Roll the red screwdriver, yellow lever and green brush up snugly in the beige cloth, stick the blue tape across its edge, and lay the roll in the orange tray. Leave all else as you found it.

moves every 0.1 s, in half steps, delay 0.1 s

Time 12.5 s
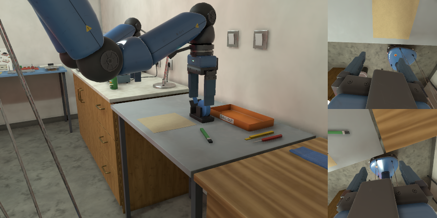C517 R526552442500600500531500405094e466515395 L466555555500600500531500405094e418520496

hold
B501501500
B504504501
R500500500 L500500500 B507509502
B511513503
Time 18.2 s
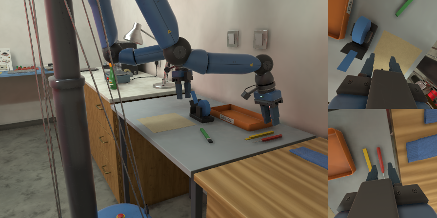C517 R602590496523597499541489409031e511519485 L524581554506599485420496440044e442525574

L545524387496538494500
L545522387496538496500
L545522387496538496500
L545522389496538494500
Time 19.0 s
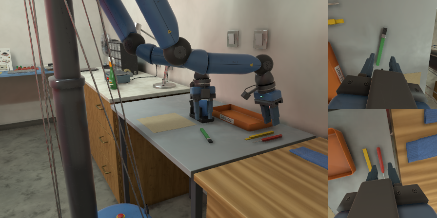C517 R602591496523597499541489409031e511519485 L539591511502598480401499488044e468514556

L506500492
hold
hold
hold
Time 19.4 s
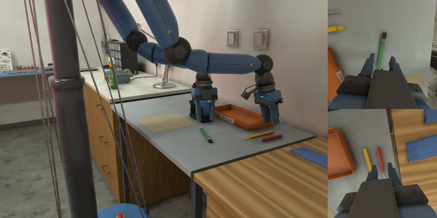C517 R602590496523597499541489409031e511519485 L540591510502598479401500489044e469513556

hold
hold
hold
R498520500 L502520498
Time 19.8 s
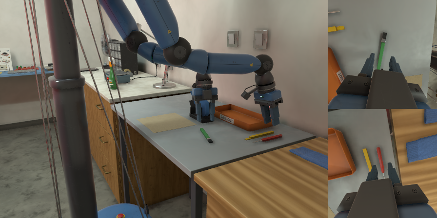C517 R602591496523597499541489409031e511519485 L540591510502598479401500488044e469513556

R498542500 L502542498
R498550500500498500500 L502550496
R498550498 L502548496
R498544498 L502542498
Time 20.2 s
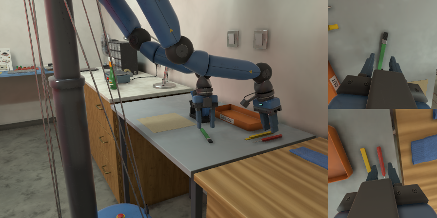C517 R602601496523597499541489410031e514517486 L541601509502598479401500489044e475508553

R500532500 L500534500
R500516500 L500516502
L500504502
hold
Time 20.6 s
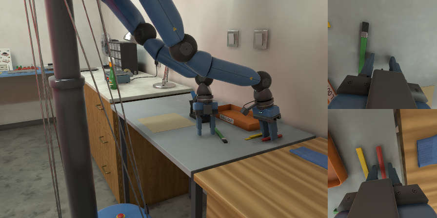C517 R602606495523597499541489410031e516516486 L541606509502598479401500489044e479505551

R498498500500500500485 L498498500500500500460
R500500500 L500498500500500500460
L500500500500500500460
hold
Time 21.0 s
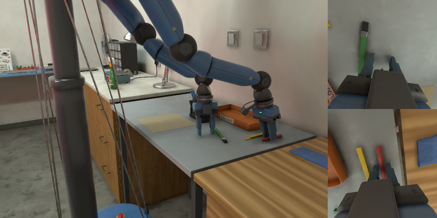C517 R602606495523597499541489410016e516516486 L541606509502598479401500489044e479505551

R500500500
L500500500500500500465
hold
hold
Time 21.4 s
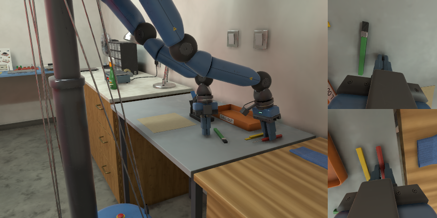C517 R602606495523597499541489410016e516516486 L541606509502598479401500489000e480504551

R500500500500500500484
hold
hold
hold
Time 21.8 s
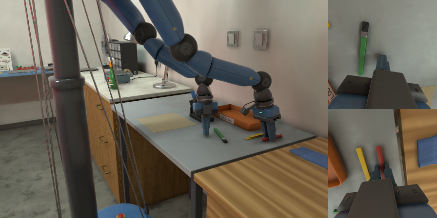C517 R602606495523597499541489410013e516516486 L541606509502598479401500489000e480504551

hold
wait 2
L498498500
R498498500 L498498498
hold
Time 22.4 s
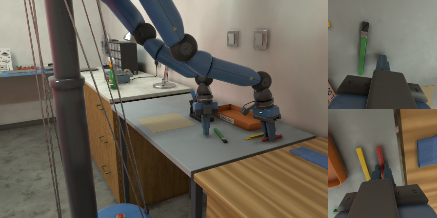C517 R602606495523597499541489410013e516516486 L541606509502598479401500489000e479505551

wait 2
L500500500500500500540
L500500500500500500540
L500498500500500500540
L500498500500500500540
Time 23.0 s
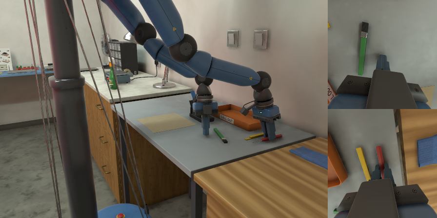C517 R602606495523597499541489410013e516516486 L541606509502598479401500489008e479505551

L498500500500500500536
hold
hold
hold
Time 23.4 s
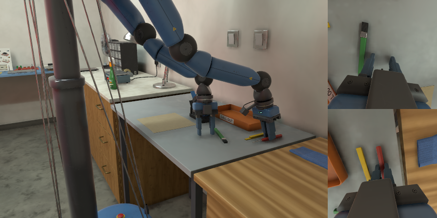C517 R602606495523597499541489410013e516516486 L541606509502598479401500489044e479505551

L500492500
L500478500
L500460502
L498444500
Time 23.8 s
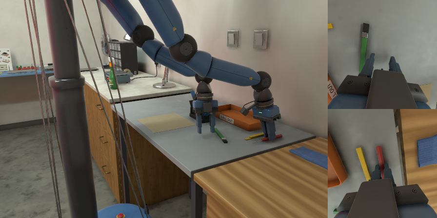C517 R602606495523597499541489410013e516516486 L541601509502598479401500489044e475509553

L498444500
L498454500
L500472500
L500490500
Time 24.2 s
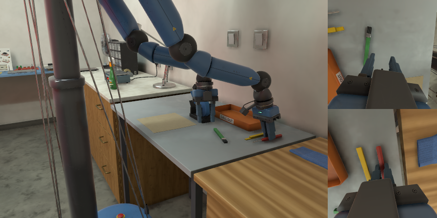C517 R602606496523597499541489410013e516516486 L541591509502598479401500488044e470512555

hold
hold
R498476500 L486498514502498500480
R492454504500496500500 L469498535502496500500
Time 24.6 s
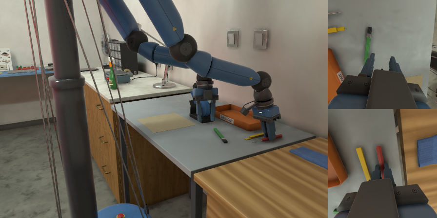C517 R602604495523597499541489410013e515517486 L540591510502598480401500488044e468513556

R465452519500486500500 L448500558504494500500
R435456536500474502500 L432500576506492500500
R409466549502464502500 L425498586506490502500
R396474559502458504500 L421498590506490502500
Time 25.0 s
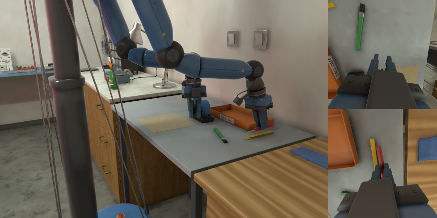C517 R589594503522597504557490419013e499523485 L526590526503599483402500482024e451522566

R390478561502456504500 L421500590506490502500
R390480561502454504500 L423502590506490504500
R388484559502454504500 L423502590506490504500
R386486562502454504500 L423500590506490502500
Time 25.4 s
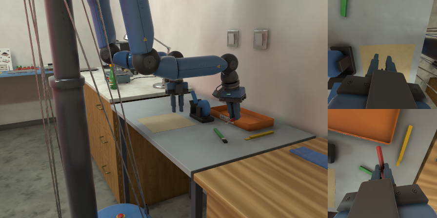C517 R565589516517598511581492443013e480526482 L509590547503599488403499474024e431526575

R386492562500454504500 L421500590508490502500
R386498562500454504500 L421500590508490502500
R386506562502454506500 L423500590506492502500
R386514562502452506500 L423500590506492502500
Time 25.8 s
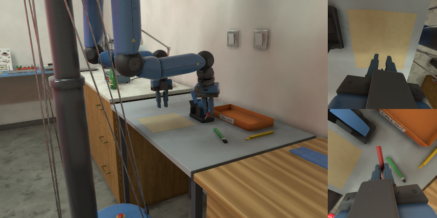C517 R543588528511598515595494470013e470527478 L494590564502600492405500468024e416526578

R388520559502454504500 L423500590508490502500
R388526559502454504500 L423500590508490504500
R388530559502454506500 L425500586508490504500
R388530559502456506500 L431502582508490502500
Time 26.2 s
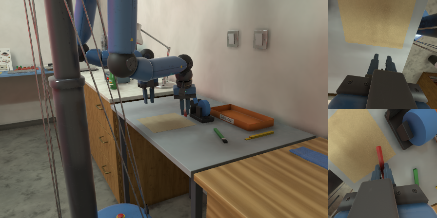C517 R515594543501598519600497509013e466526470 L474590587501600497408500460024e397522570

R392530555502456504500 L446502566
R402528551502460504500 L463500545504496502500
R425520540502470504500 L483500523
R449516528502478504500 L496502508
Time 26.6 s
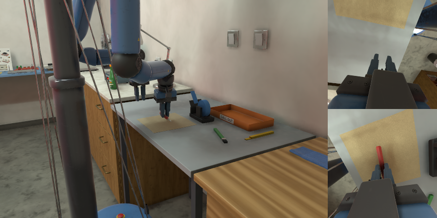C517 R495599554494598519593499537013e470526470 L466590597500600500410500457024e395520561

R468518515500486504500
R482520509500494502500
R492522504
R496522500500498500510
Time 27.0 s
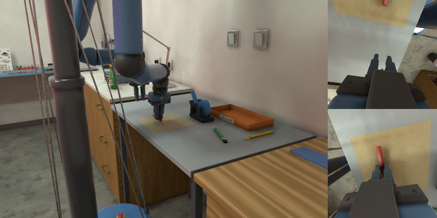C517 R490604556491598518590500543013e471526472 L466590597500600500410500457024e395520561

R500514500502500500508
hold
R500500500500500500500
hold
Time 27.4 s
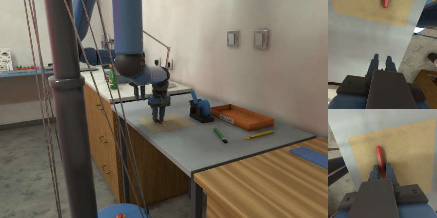C517 R490606557491598519590500543021e471526472 L466590597500600500410500457024e395520561

hold
hold
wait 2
R500478500
R502456498
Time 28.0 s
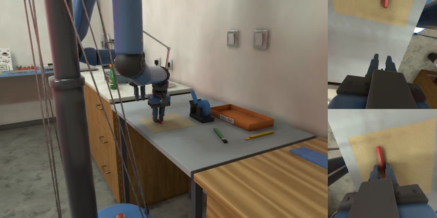C517 R490604557491598519590500543021e471526472 L466590597500600500410500457024e395520561

R516454488498502500500
R535460473496506498523
R565474454494510498500
R590488435492512498500
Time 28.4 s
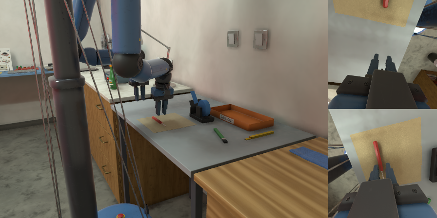C517 R498595550492598517592500539021e469526469 L466590597500600500410500457024e395520561

R600494427492514496500
R604496425490514496500
R604494425490516496500
R604494425490516496500
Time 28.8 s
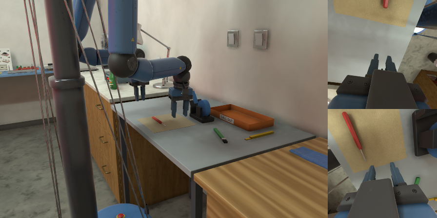C517 R518594536495599512595501530044e466526471 L466590597500600500410500457024e395520561

R604494423488514496500
R606494425488514496500
R604494425490516496500
R598494429490514496500
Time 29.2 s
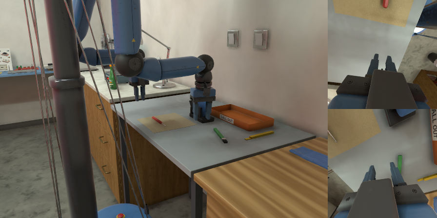C517 R543592517498600505599501517044e473527480 L466590597500600500410500457024e395520561

R574496446492510496500
R551496464494508496500
R527498481
R510498492
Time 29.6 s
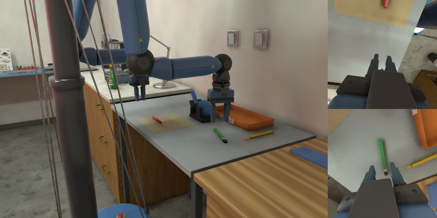C517 R555592508500600500599500511044e480526482 L466590597500600500410500457024e395520561

R502500498
hold
hold
R500520502
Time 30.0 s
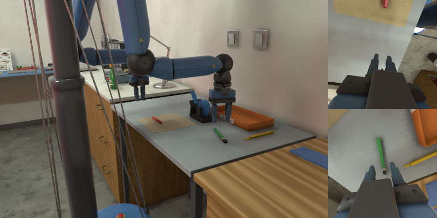C517 R555592508500600500599500511044e480526482 L466590597500600500410500457024e395520561

R498542504
R498550504500502500500
R500548502
R500542502
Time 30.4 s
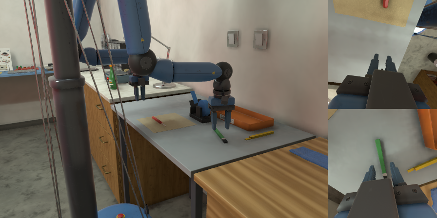C517 R555602508500600500599500510044e482526483 L466590597500600500410500457024e395520561

R500532500
R500518500
hold
hold
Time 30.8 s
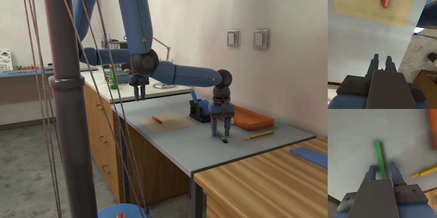C517 R555607508500600500599500510044e483526483 L466590597500600500410500457024e395520561

R498498500500500500460
R498500500500500500460
R500500500500500500460
hold
R500500500500500500460
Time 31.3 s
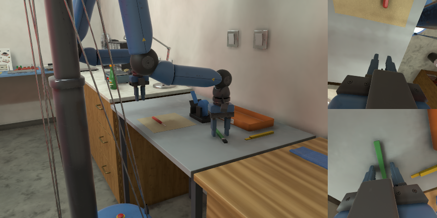C517 R555607508500600500599500510033e483526483 L466590597500600500410500457024e395520561

hold
hold
hold
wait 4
R500476500
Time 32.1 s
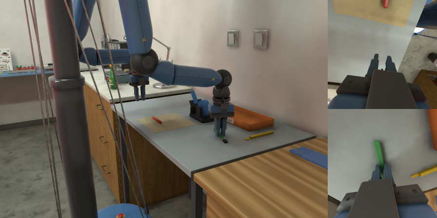C517 R555607508500600500599500510013e483526483 L466590597500600500410500457024e395520561

R496456502
R479460517500496500500
R457472537500492500500
R432484560500488500500
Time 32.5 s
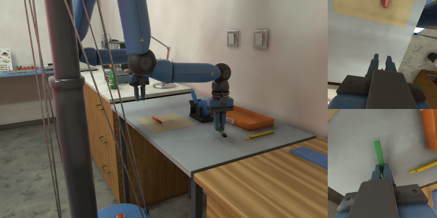C517 R553600510500600500599500512013e480526482 L466590597500600500410500457024e395520561

R414496577500484500500
R407502583500484502500
R405502585502484502500
R405502585502484502500
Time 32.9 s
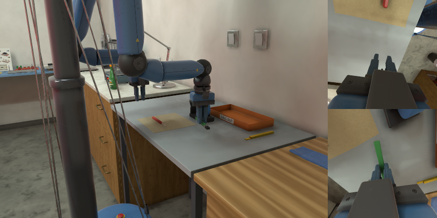C517 R533598528501600499597500524013e472527478 L466590597500600500410500457024e395520561

R405502583502484502500
R405502583502482502500
R407502583500484502500
R418502573500486502500
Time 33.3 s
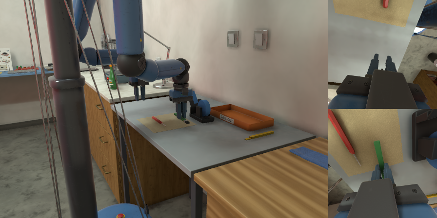C517 R512598547501600500593500536013e473527479 L466590597500600500410500457024e395520561

R434504560502488502500
R459518537502492502500
R481532519
R494534506
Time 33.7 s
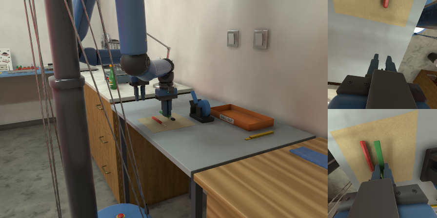C517 R500601558500600500590500543013e475527484 L466590597500600500410500457024e395520561

R500526502500500500510
R500514502500500500509
hold
hold
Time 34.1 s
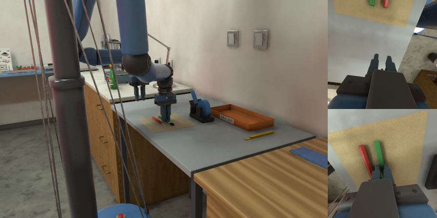C517 R500606558500600500590500543018e475526485 L466590597500600500410500457024e395520561

hold
hold
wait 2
R500478500
R504456498500502500500
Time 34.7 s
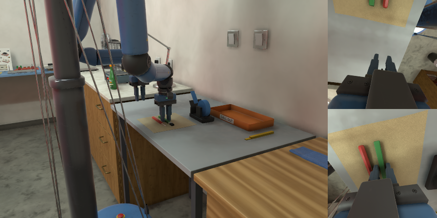C517 R500606558500600500590500543022e475527485 L466590597500600500410500457024e395520561

R518452489500508498500
R537460479500518498509
R569476462500532498500
R596488449498544498500
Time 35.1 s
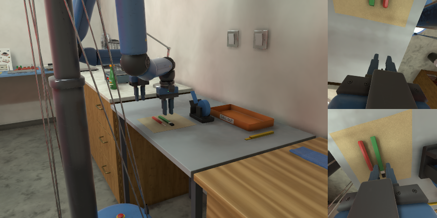C517 R506596555501600500594499534022e474527481 L466590597500600500410500457024e395520561

R608494443498550496500
R612494441498552494500
R614494440498552494500
R614494440498552496500
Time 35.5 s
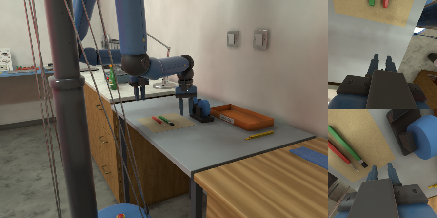C517 R530595542503600498600497496031e477527483 L466590597500600500410500457024e395520561

R612496439498552496500
R612494439498552494500
R614494438498552494500
R614494438498552496500
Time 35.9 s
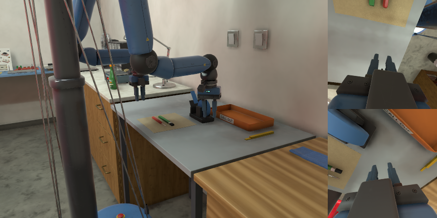C517 R554593528504600496590494457031e487525488 L466590597500600500410500457024e395520561

R612494439496552496500
R612494441496552494500
R612494443498552494500
R604494445498548496500
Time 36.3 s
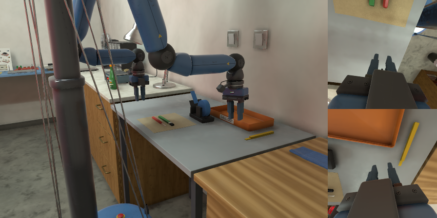C517 R579592514505600493566491425031e505520491 L466590597500600500410500457024e395520561

R579494456498536496500
R553494470500524496500
R528496485500514498500
R510498496
